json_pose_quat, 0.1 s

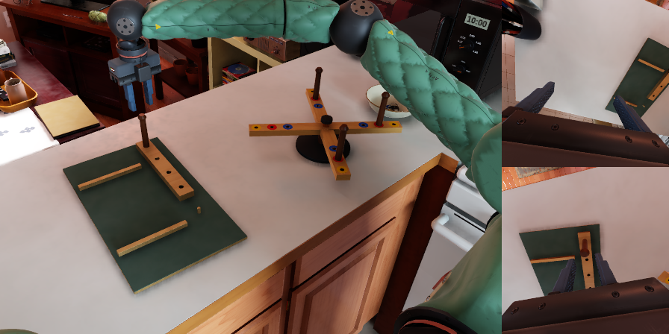R 935 64 1073, 0 0 -100, -3 -100 0, 36. L 826 524 1243, 0 0 -100, 0 -100 0, 110. Camera 44 547 1655, 56 -55 -62, -69 -73 2
{"right": {"position": [0.935, 0.064, 1.073], "rotation": [0.002, 1.000, -0.016, 0.001], "gripper": 0.036}, "left": {"position": [0.826, 0.524, 1.243], "rotation": [0.000, 1.000, 0.000, -0.001], "gripper": 0.110}}

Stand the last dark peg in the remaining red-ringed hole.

{"right": {"position": [0.936, 0.064, 1.066]}}
